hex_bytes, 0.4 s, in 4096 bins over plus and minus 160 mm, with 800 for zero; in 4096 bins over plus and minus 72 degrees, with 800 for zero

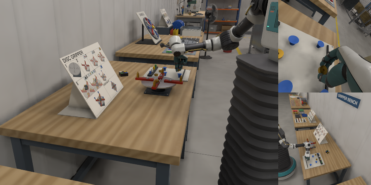R 270 459 1626, 0 100 0, 54 0 84, 19, tips 16 30 125, 24 63 125, 6 64 125, -10 40 60, -21 40 54. Base. Camera 1327, 0 36 93, 100 -1 0

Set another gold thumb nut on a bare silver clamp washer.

7FC79F70C82A7C47B8F648008008008008008008008008007F58157D97F680E7E1800800800
